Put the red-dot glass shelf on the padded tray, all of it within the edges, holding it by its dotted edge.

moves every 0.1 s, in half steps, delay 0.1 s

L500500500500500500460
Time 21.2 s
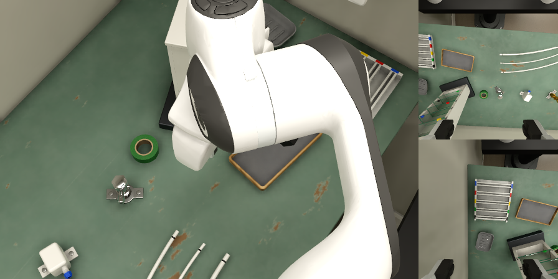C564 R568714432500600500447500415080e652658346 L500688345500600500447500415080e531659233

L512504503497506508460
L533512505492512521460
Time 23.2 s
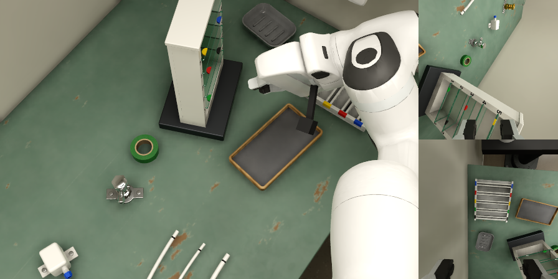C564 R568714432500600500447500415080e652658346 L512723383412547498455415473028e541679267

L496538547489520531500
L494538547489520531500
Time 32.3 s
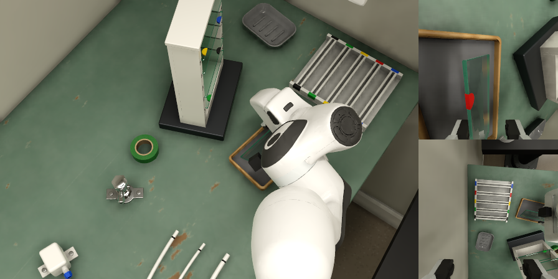C564 R568714432500600500447500415080e652658346 L524781388464585537440448561040e523683268

L504508496
L507516491
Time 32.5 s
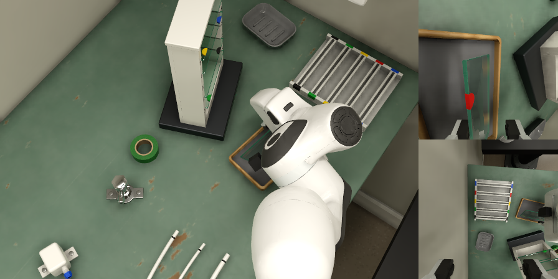C564 R568714432500600500447500415080e652658346 L524781388464585537440448561040e523683268

L509520491
L509518491
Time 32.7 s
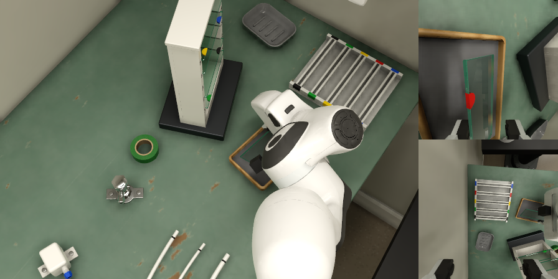C564 R568714432500600500447500415080e652658346 L525783387464586537440448561040e523683268

L507510491
L507502491
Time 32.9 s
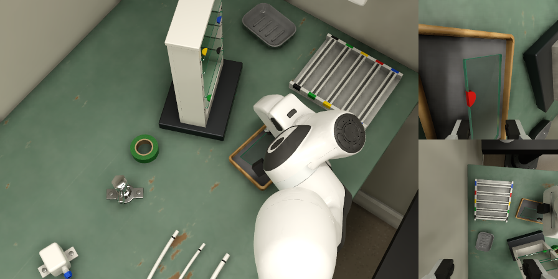C564 R568714432500600500447500415080e652658346 L526785386464586537440448561040e523684269

L507500493
L505500494
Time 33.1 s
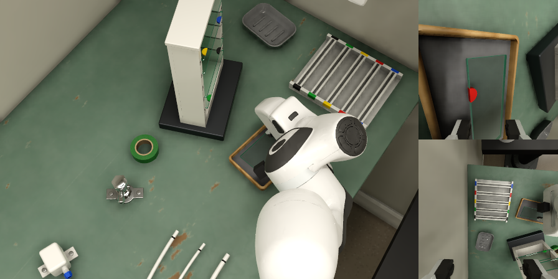C564 R568714432500600500447500415080e652658346 L526785385464585537440448561040e524683268

hold
hold
